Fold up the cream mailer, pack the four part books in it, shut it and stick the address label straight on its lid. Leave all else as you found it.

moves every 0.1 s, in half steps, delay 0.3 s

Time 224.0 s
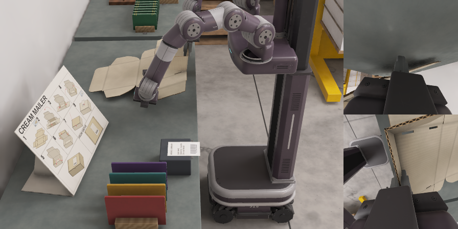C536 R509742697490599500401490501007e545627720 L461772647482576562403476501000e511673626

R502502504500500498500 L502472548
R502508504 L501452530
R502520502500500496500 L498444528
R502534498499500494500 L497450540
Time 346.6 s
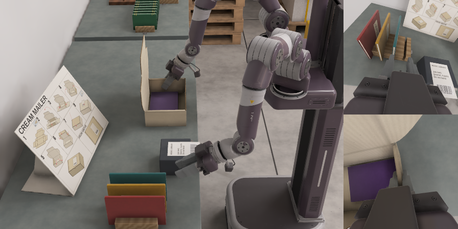C536 R481768674444583500500500600014e540656677 L497747511413550503502499600036e562655532

hold
R500500502500500500510 L482508504
R500504502500500500509 L460522503
R500516502 L442534501
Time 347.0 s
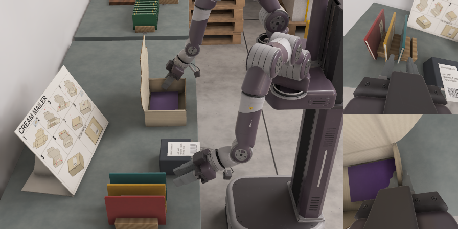C536 R482768674444583500500500600014e540656677 L495749507413550502502500600036e562658530

R502524502 L434538502
R502524502 L444532503
R502520502 L460520501
L480508502
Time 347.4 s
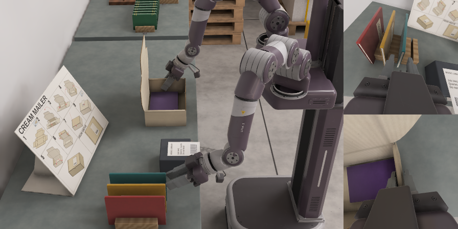C536 R481769674444583500500500600023e539657677 L488754507413550502502500600036e556663530

hold
hold
L500498502500500500464
hold
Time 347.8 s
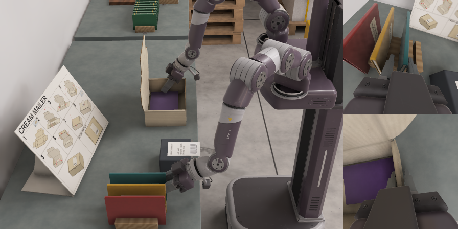C536 R481772674444583500500500600022e538660677 L479759507413550502502500600036e550670532

hold
hold
hold
hold
R502514502500500500524
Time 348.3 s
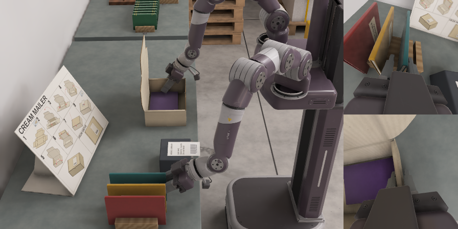C536 R481772674444583500500500600022e538660677 L478759507413550502502499600032e550670532

hold
hold
hold
R502514502500500502516
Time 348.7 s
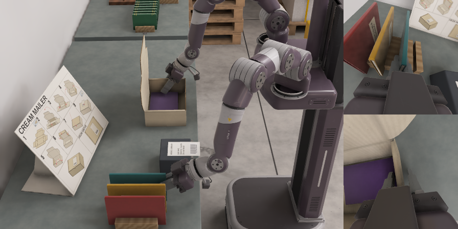C536 R481772674445583500500500600046e538660677 L478759507413550502502499600013e550670532

hold
R504512502 L500492502
R502502502502500498500 L500470502
R502492502501500494500 L500440502
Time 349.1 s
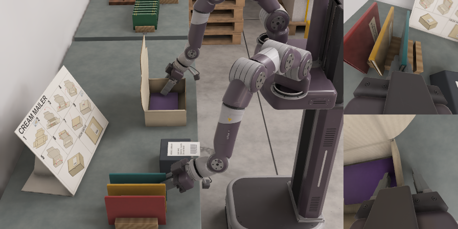C536 R481772674444583500501501600061e538660677 L478759507413550502502499600013e550670532

R500490502501500490500 L501414508
R502494502501500490460 L503402516
R502500502499500492460 L504414524
R502502502499500494460 L500442528
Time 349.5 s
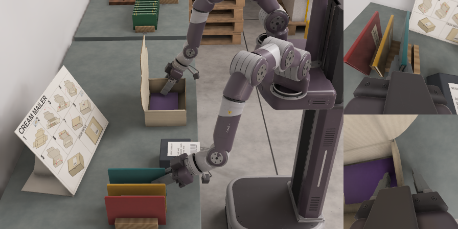C536 R481771674448585500501500600062e538659677 L478752508414550502502500600013e551665533

R500500502500500496478 L500470520
hold
R502500502
hold
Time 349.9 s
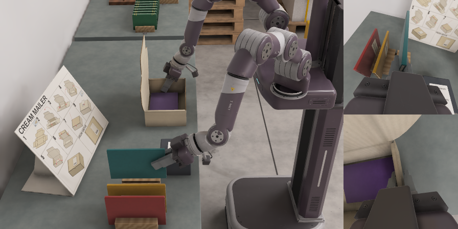C536 R481771674453588500500500600014e538658677 L478737512414550502502500600013e555651539

hold
R502500502500500500500
hold
L500496502
hold
L502496502
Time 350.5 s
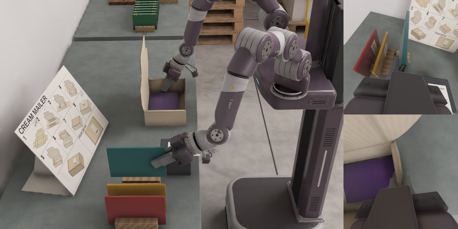C536 R481771674453588500500500600013e537658677 L478737512414550502502499600013e555650540

hold
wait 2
L510486519483516510500
L520472540464534519500
L525464560448550527500
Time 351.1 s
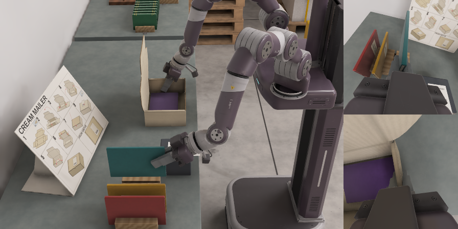C536 R481771674453588500500500600013e538658677 L478736512414550502502499600013e555650540

L527460576438562531500
L527462586433568536500
L524466590433570536500
L520468595433570536500
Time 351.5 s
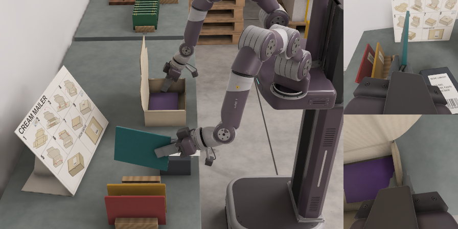C536 R481771674453588500500500600013e537658677 L482731522409540514527530592013e557649540

L519472599433568536500
L515478601433568536500
L513482601433568536500
L509484606433570536500
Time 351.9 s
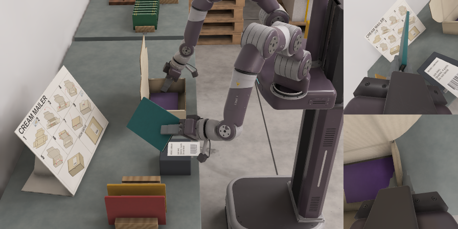C536 R481771674453588500500500600013e537658677 L487725540415531542549576543013e559648541

L507488610435568534500
L503494610448554527500
L502496614462540521500
L498500619477526514500
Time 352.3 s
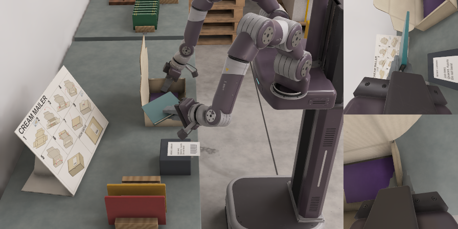C536 R481771674453588500500500600013e537658677 L489721562433538564532592478013e557643549

L493504625485518509500
L487510630489514507500
L485512632488512505500
L482516636488512505500
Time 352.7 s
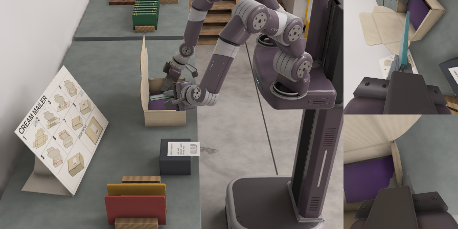C536 R481771674453588500500500600013e537658677 L488722586445547569510586449013e555638562

L481524634489512507500
L488544599494508504500
R502500502 L497562564
L504568550
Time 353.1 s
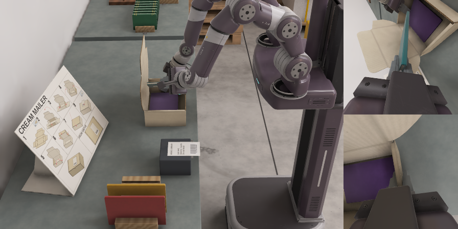C536 R481771674453588500500500600013e538658677 L484725614449552569502581441013e551637578

L504566552500500500500
L503562560
L503558562
L504546548
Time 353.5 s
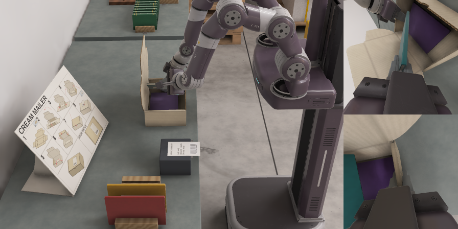C536 R481771674453588500500500600013e538658677 L483738629450552569499580440013e544645587

L505534530500500498511
L503518514
hold
Le478498502
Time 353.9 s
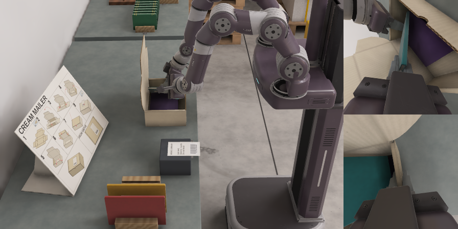C536 R481771674453588500500500600013e538657677 L483750640450552569499580439013e538655596

Re500502500 L502500500500500500510e480496504
L502510498490500501500
L501522494480500502512
L501530492476498502500
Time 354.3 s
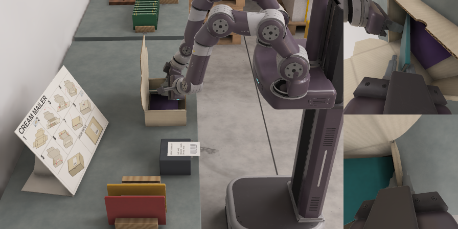C536 R481771674453588500500500600013e538658677 L483751641451553569500580439034e537657597

L499532492472496502515
L497536492470496505500
L497534494468494507518
L498532498468494507500
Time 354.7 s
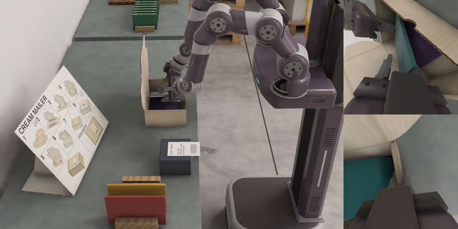C536 R481771674453588500500500600013e538658677 L483756640450561561499570429059e536656599

L498524502470496505514
L498514500474496506500
L496502494479496508500
L497500488484498505500
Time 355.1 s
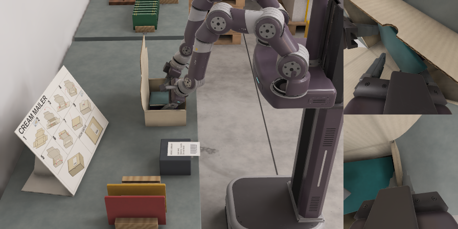C536 R481771674453588500500500600013e538658677 L482764639445571544499553415093e537658605

L496500482488498505500
L498502480488498503500
L500500482490498501500
L501498490494500501500
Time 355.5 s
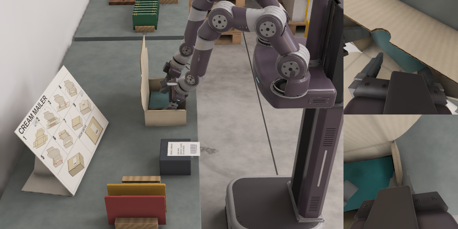C536 R481771674453588500500500600013e538658677 L481765637441574533499540408094e540658610

hold
hold
hold
hold
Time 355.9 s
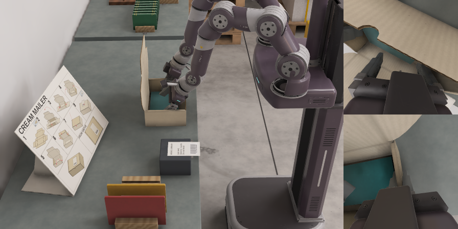C536 R481771674453588500500500600013e538658677 L481766634440575528499535406094e540658609

L502498498
L502500496
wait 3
L506466497506500501500
L511432491512500501495
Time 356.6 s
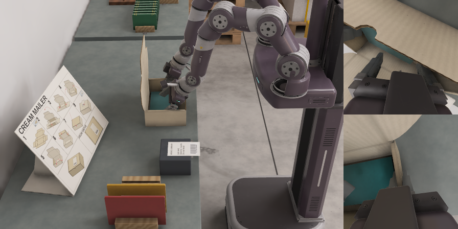C536 R481771674453588500500500600013e538658677 L481766634440575528499535406094e540658609

L522400478520498502500
L529386465528498502492
L526406450534492499500
L516444434538486497492
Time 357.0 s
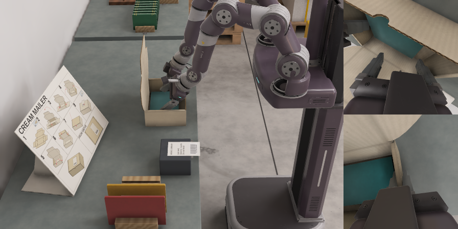C536 R481771674453588500500500600013e538658677 L482757633440573532499540408089e542653607

L507472413540476495500
L501488394541468490492
L497494374541464488500
L496498364541464488493
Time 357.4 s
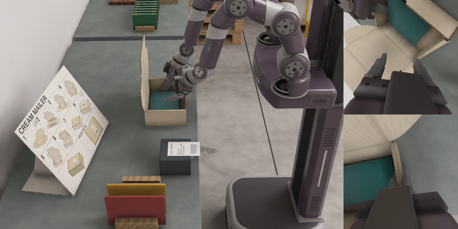C536 R481771674453588500500500600013e538658677 L487740621437564545507562422075e550640594

L496498360541464490500
L496498362541464490495
L499498370545460488500
L504498379553452485496
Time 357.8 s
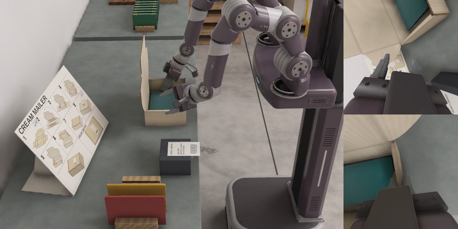C536 R481771674453588500500500600013e538658677 L486739594430555546530580448060e548642576

L513498389561444483500
L523500392569438480497
L533500395573436480500
L539502398573434480497
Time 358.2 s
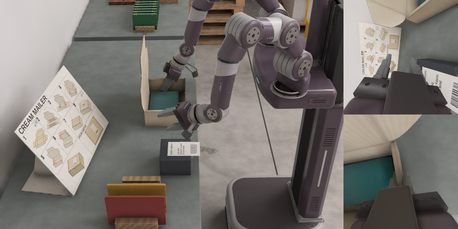C536 R481771674453588500500500600013e538658677 L486739566422547541548587492051e550647557

L542500400573434480500
L540502402571436480497
L536502403571436480500
L532504401571438482497
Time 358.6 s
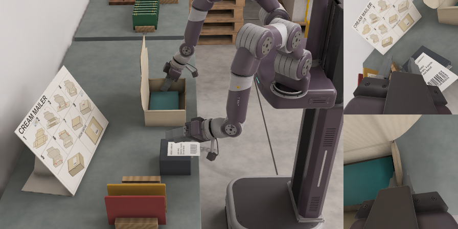C536 R481771674453588500500500600013e538658677 L493740544413542525548566558045e556649544

L521506398563444483500
L509510395551454486500
L491524390529472491500
L479536393510490497497
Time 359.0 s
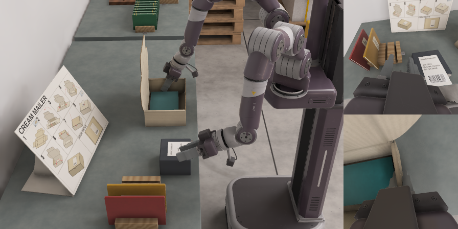C536 R481771674453588500500500600013e538658677 L500741523411546508518518597039e563649537

L477536414500498498500
L483528439
L491514471
L497502492
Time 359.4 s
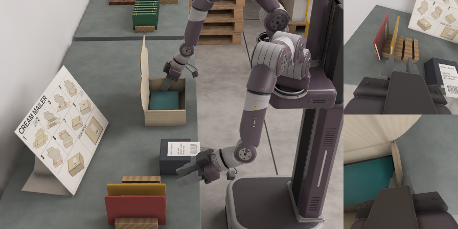C536 R481771674453588500500500600013e538658677 L497747500413550503503499600036e564656529

hold
hold
hold
hold
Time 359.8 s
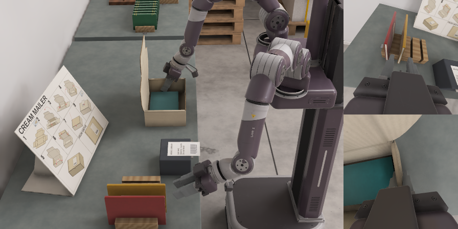C536 R481771674453588500500500600013e538658677 L495750494414550502502500600036e564662525

L500496504
hold
L500496504
hold
hold
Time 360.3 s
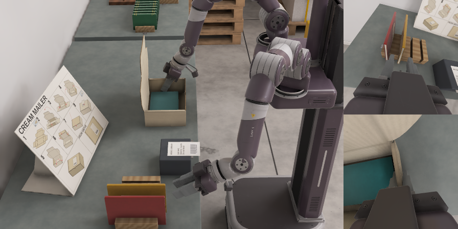C536 R481771674453588500500500600013e538658677 L495749494414550502502500600036e563662525

hold
L482508502
L460522501
L442534503
L434538502
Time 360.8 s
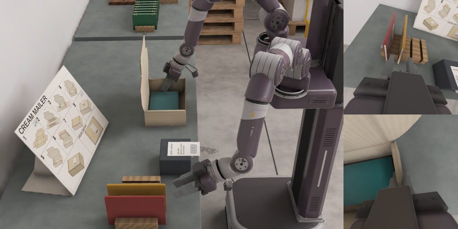C536 R481771674453588500500500600013e538658677 L494749494414550502502500600036e563662525

L442532503
L460522501
L480508502
hold
